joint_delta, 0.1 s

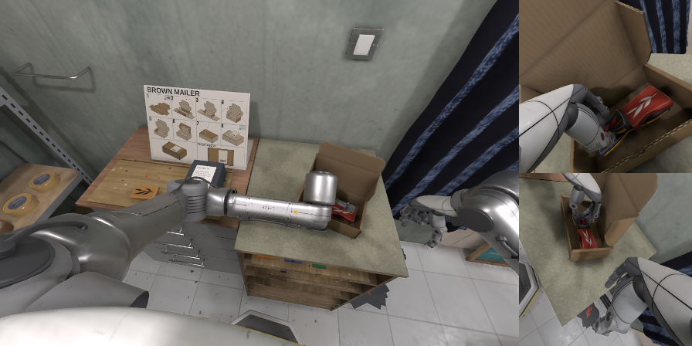R joints 14 54 -18 127 56 -91 14, 487 -345 976, -29 -17 -94, 80 50 -34, 42, tips 12 11 134, 16 91 135, 7 47 80, -11 43 71. L joints 45 16 -72 101 11 -85 76, 565 -83 915, 0 1 -100, -98 19 0, 21, tips 15 -32 134, 25 -69 135, 6 -68 136, -12 -64 132. Torso joints 845. Base. Head 15 50. Camera 130 17 1539, 62 17 -77, 26 -97 0

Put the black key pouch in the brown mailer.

R500500500499500500500501t500499500i500501500m500500500r500500500 L496500497496495507501505t499505500i500494500m500494500r500492500 B500500500
